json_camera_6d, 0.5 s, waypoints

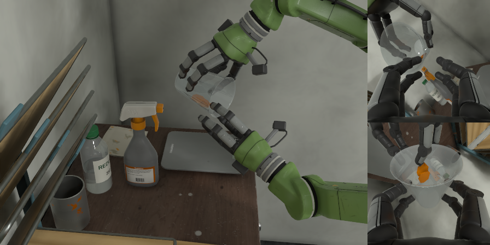R 31 -87 851, -65 62 44, -59 -5 -81, 65, tips 18 -41 146, 18 39 146, -18 35 146, -18 -37 146. L 60 -11 860, -70 -62 36, 21 30 93, 29, tips 18 22 146, 18 -22 147, -18 -22 146, -18 22 146. Camera 659, 0 -84 -54
{"right": {"position": [0.031, -0.087, 0.851], "rotation": [0.476, 0.785, -0.396, -0.588, -0.051, -0.807], "gripper": 0.065, "thumb": [0.018, -0.041, 0.146], "index": [0.018, 0.039, 0.146], "middle": [-0.018, 0.035, 0.146], "ring": [-0.018, -0.037, 0.146]}, "left": {"position": [0.060, -0.011, 0.860], "rotation": [0.683, -0.726, 0.079, 0.214, 0.303, 0.929], "gripper": 0.029, "thumb": [0.018, 0.022, 0.146], "index": [0.018, -0.022, 0.147], "middle": [-0.018, -0.022, 0.146], "ring": [-0.018, 0.022, 0.146]}}

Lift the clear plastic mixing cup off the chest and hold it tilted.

{"right": {"position": [0.032, -0.087, 0.851], "rotation": [0.476, 0.784, -0.397, -0.589, -0.051, -0.807], "gripper": 0.050, "thumb": [0.018, -0.035, 0.146], "index": [0.018, 0.030, 0.145], "middle": [-0.018, 0.027, 0.145], "ring": [-0.018, -0.028, 0.145]}, "left": {"position": [0.061, -0.011, 0.860], "rotation": [0.682, -0.727, 0.079, 0.215, 0.304, 0.928], "gripper": 0.028, "thumb": [0.018, 0.022, 0.147], "index": [0.018, -0.023, 0.147], "middle": [-0.018, -0.023, 0.147], "ring": [-0.018, 0.023, 0.147]}}
